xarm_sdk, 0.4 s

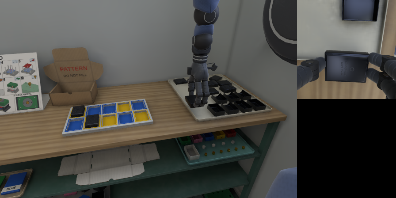R -41 -740 83, 0 0 -100, 8 100 0, 72, tips 0 -47 176, 15 47 178, -15 47 178. Base. Camera 337 -80 498, -20 -85 -49, -97 24 -2
arm.set_servo_cartesian([-41.3, -740.5, 83.3, -179.8, 0.0, 175.7])
arm.set_gripper_position(400)
arm.move_thumb(0.0, -47.3, 176.1)
arm.move_index(15.2, 46.9, 177.9)
arm.move_middle(-15.2, 47.0, 177.6)
base.move(0.0, 0.0, 0.0)

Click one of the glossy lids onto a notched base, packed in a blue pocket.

arm.set_servo_cartesian([55.4, -787.8, 86.6, -179.9, 0.0, 176.2])
arm.set_gripper_position(316)
arm.move_thumb(0.0, -20.5, 170.4)
arm.move_index(15.2, 25.3, 174.8)
arm.move_middle(-15.2, 25.3, 174.5)
